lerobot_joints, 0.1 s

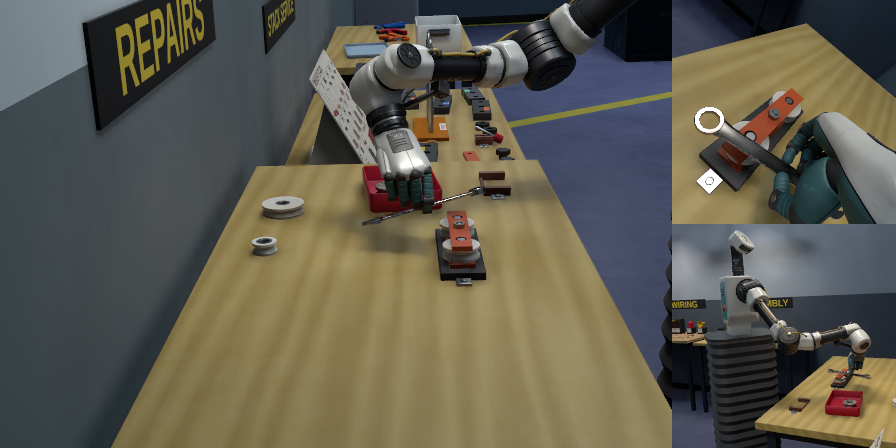R joints 14 45 81 80 -89 -61, 409 -412 54, -13 7 -99, 50 87 -1, 3, tips 18 33 107, 19 58 108, 7 44 68, -10 41 61, -21 40 55. Torso joints 441. Base. Camera 1422 557 534, -61 -72 -33, -75 66 -4
{"j1.pos": 14.3, "j2.pos": 45.0, "j3.pos": 81.1, "j4.pos": 80.1, "j5.pos": -89.0, "j6.pos": -61.4, "grip.pos": 3, "thumb_x.pos": 17.8, "thumb_y.pos": 33.3, "thumb_z.pos": 106.6, "index_x.pos": 18.5, "index_y.pos": 58.4, "index_z.pos": 107.6, "middle_x.pos": 6.7, "middle_y.pos": 43.9, "middle_z.pos": 68.2, "ring_x.pos": -10.0, "ring_y.pos": 41.2, "ring_z.pos": 61.0, "little_x.pos": -21.2, "little_y.pos": 39.8, "little_z.pos": 55.4, "t1.pos": 441.1, "forward.pos": 0.0, "left.pos": 0.0, "turn_left.pos": 0.0}

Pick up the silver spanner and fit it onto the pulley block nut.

{"j1.pos": 7.8, "j2.pos": 50.1, "j3.pos": 90.2, "j4.pos": 83.2, "j5.pos": -81.7, "j6.pos": -61.2, "grip.pos": 0, "thumb_x.pos": 18.0, "thumb_y.pos": 35.7, "thumb_z.pos": 104.8, "index_x.pos": 19.0, "index_y.pos": 55.3, "index_z.pos": 106.2, "middle_x.pos": 6.7, "middle_y.pos": 44.0, "middle_z.pos": 68.3, "ring_x.pos": -9.9, "ring_y.pos": 41.5, "ring_z.pos": 60.6, "little_x.pos": -20.7, "little_y.pos": 39.7, "little_z.pos": 55.6, "t1.pos": 441.1, "forward.pos": -0.2, "left.pos": 0.0, "turn_left.pos": 0.0}
